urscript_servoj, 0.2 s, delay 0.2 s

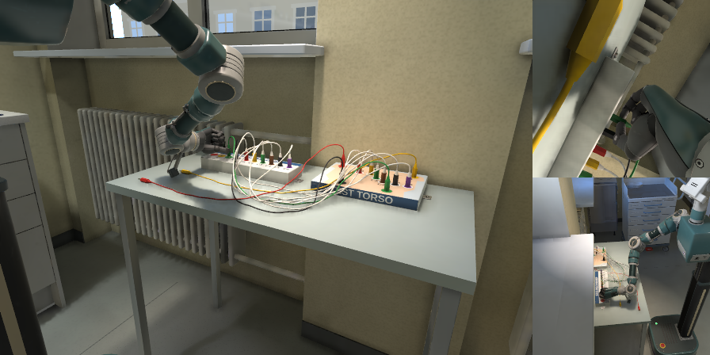R joints 54 12 -111 73 -22 -83 41, 601 -38 65, 63 -74 -24, 76 65 -1, 0, tips 17 36 106, 18 57 108, 7 45 63, -10 43 56, -22 42 51. Torso joints 777. Base. Camera -282 -678 338, 82 47 -32, 50 -87 1
servoj([0.9422, 0.2020, -1.9405, 1.2673, -0.3888, -1.4503, 0.7167])
rq_move(255)
set_thumb([0.017, 0.036, 0.106])
set_index([0.018, 0.057, 0.108])
set_middle([0.007, 0.045, 0.063])
set_ring([-0.010, 0.043, 0.056])
set_little([-0.022, 0.042, 0.051])
set_torso([0.777])
set_base([0.000, 0.000, 0.0000])

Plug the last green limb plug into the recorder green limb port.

servoj([0.9176, 0.1946, -1.9484, 1.2339, -0.3971, -1.4355, 0.7362])
set_thumb([0.021, 0.060, 0.089])
set_index([0.023, 0.034, 0.090])
set_middle([0.007, 0.045, 0.062])
set_ring([-0.011, 0.042, 0.056])
set_torso([0.776])
set_base([0.000, 0.000, -0.0004])
